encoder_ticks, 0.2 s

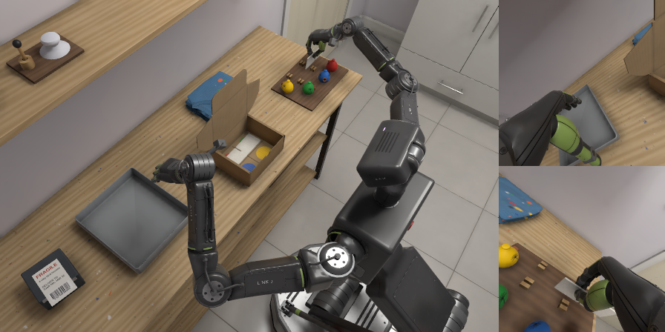R joints 88 66 -67 55 89 -66 -15, 578 -564 888, 10 3 -99, 99 2 11, 0, tips 15 40 123, 23 53 125, 8 53 125, -10 43 55, -22 42 51. L joints 91 51 -48 97 69 -104 36, 513 289 1007, 0 0 -100, -100 0 0, 96, tips 15 12 123, 21 -106 124, 4 -106 125, -13 -107 122, -28 -104 102. Torso joints 230. Base. Camera -9 694 2015, 33 -47 -82, -80 -61 3
3052,2804,1286,2675,3063,1302,1879,0,15,40,123,23,53,125,8,53,125,-10,43,55,-22,42,51,3084,2627,1499,3153,2837,863,2453,96,15,12,123,21,-106,124,4,-106,125,-13,-107,122,-28,-104,102,230,0,0,2048

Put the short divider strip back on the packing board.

3032,2837,1286,2730,3064,1316,1903,0,18,55,117,21,43,121,6,43,120,-10,44,55,-22,42,50,3084,2627,1499,3154,2837,863,2454,96,15,12,123,21,-106,124,4,-106,125,-13,-107,122,-28,-104,102,230,0,0,2048
